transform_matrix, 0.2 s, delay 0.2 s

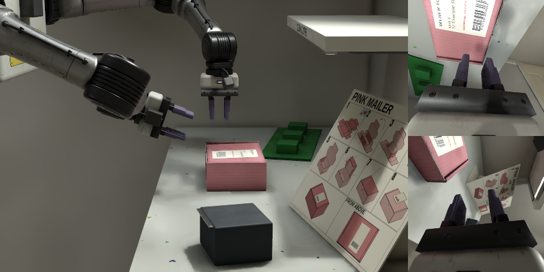R 462 10 170, 93 12 -34, 34 5 94, 43. L 528 177 166, 0 0 -100, -99 -13 0, 26. Base. Camera 691 -1551 502, -11 97 -22, 99 12 0
right matrix: -0.131 0.336 0.933 0.462 0.991 0.047 0.122 0.010 -0.003 0.941 -0.339 0.170; gripper: 0.043
left matrix: 0.127 -0.992 0.002 0.528 -0.992 -0.127 0.001 0.177 -0.001 -0.002 -1.000 0.166; gripper: 0.026
base: 0.000 0.000 0.000

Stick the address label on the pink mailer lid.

right matrix: -0.128 0.334 0.934 0.462 0.992 0.045 0.119 0.012 -0.002 0.942 -0.337 0.170; gripper: 0.062
left matrix: 0.128 -0.992 0.000 0.526 -0.992 -0.128 0.003 0.192 -0.003 -0.001 -1.000 0.180; gripper: 0.060
